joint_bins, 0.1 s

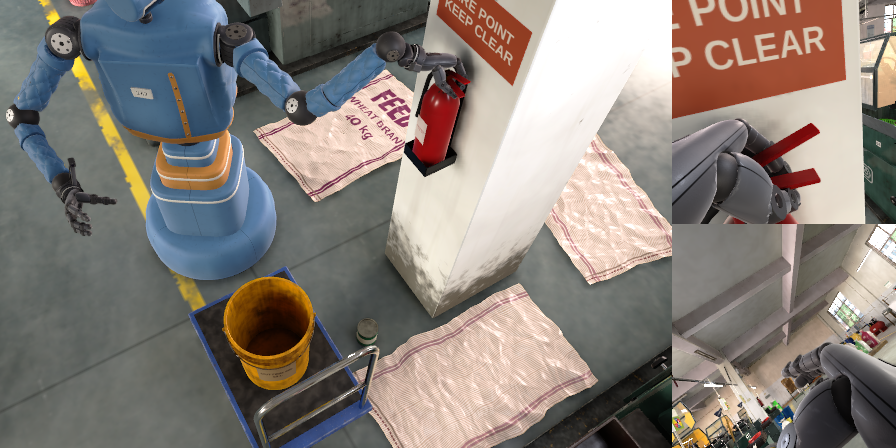R joints 29 42 -47 103 -128 -19 -117, 552 -98 915, 26 97 4, 89 -25 39, 96, tips 17 -13 122, 29 106 123, 6 107 125, -18 107 121. L joints 95 36 44 75 -66 -75 30, 323 860 1207, 28 48 -84, 54 -80 -27, 0, tips 20 -40 123, 24 -50 117, 6 -45 111, -15 -76 121. Torso joints 282. Camera 1448 570 2256, -55 0 -83, -4 100 2

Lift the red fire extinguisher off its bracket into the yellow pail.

128 128 128 128 128 128 128 255 128 128 128 128 128 128 128 128 128 128 128 128 131 128 126 130 127 126 125 0 128 127 128 128 128 128 128 128 128 128 128 128 128
